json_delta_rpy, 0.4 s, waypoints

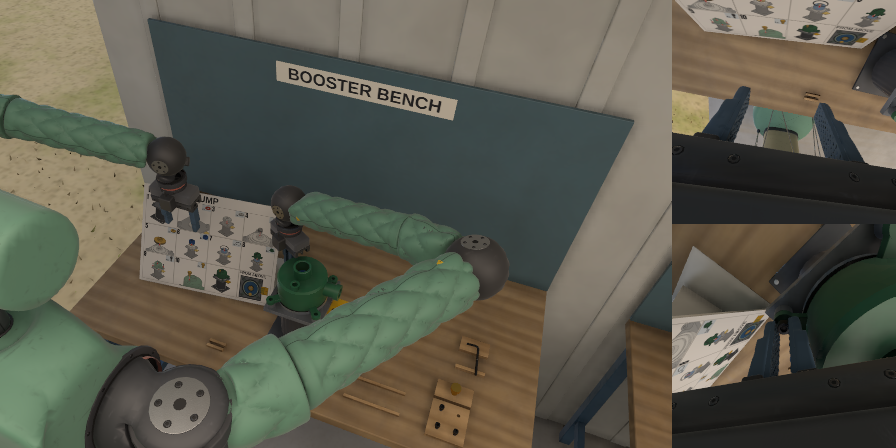R 696 -114 943, 0 1 -100, -51 -86 -1, 12. L 618 147 1062, 0 0 -100, -1 -100 0, 68. Base. Camera -151 -510 1997, 68 22 -70, 34 -94 4

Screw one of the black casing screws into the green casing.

{"right": {"position": {"x": 1.2, "y": -2.4, "z": -1.0}, "rotation": {"roll": -0.3, "pitch": 0.0, "yaw": -53.0}, "grip": 0.00}, "left": {"position": {"x": 0.0, "y": -0.9, "z": -0.3}, "rotation": {"roll": 0.1, "pitch": 0.2, "yaw": -0.3}}}
